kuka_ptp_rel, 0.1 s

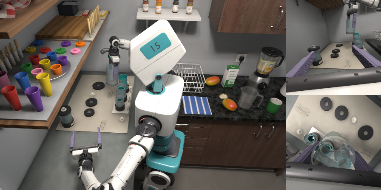R joints 99 62 -76 98 -82 102 -2, 471 -323 254, 11 10 -99, 65 -76 0, 97. L joints 91 83 -130 118 -145 -39 -152, 423 172 188, 47 -88 0, -88 -47 0, 128. Torso joints 398. Base. Camera -104 815 1105, 22 -74 -64, -96 -29 1

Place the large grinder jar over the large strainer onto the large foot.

R: PTP_REL {A1 1.71, A2 1.53, A3 -1.51, A4 -1.52, A5 0.50, A6 1.14, A7 -6.55}
R: GRIP(94.1)
L: PTP_REL {A1 -0.04, A2 0.02, A3 -0.02, A4 0.01, A5 0.01, A6 -0.03, A7 -0.08}
